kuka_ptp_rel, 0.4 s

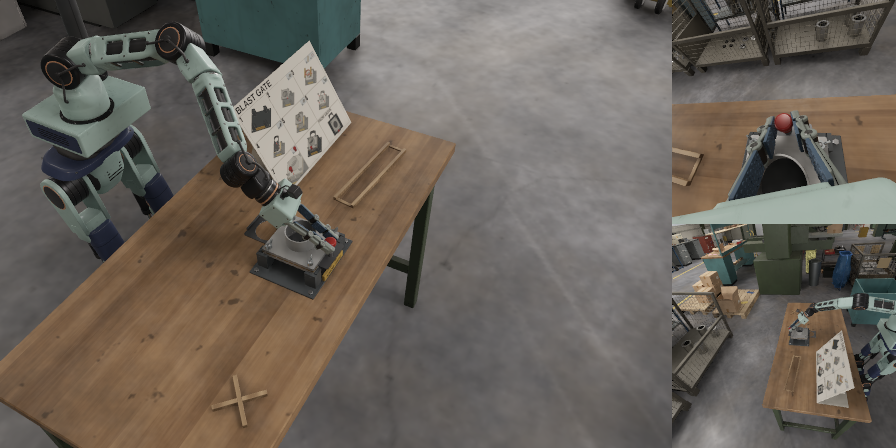R joints -16 71 -48 72 -70 -44 -90, 830 -49 108, 70 18 -69, 25 -97 0, 27. Torso joints 436. Base. Camera 1296 -865 1140, -33 61 -72, 89 47 -1

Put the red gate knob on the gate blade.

PTP_REL {A1 0.17, A2 0.31, A3 0.32, A4 0.06, A5 0.69, A6 0.06, A7 -0.77}
GRIP(0.4)
